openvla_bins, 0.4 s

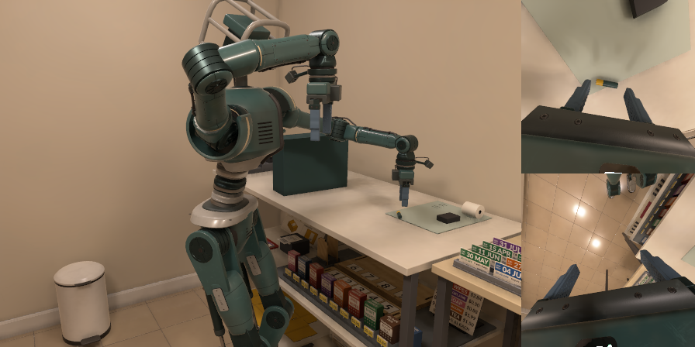R 149 -102 1070, 2 97 24, 36 -23 90, 110. L 521 98 1590, 2 97 24, -19 24 -95, 60. Base. Camera 562, -2 -97 -24

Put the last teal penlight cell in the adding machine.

128 128 128 128 128 128 255 120 128 130 126 126 128 139 128 128 128
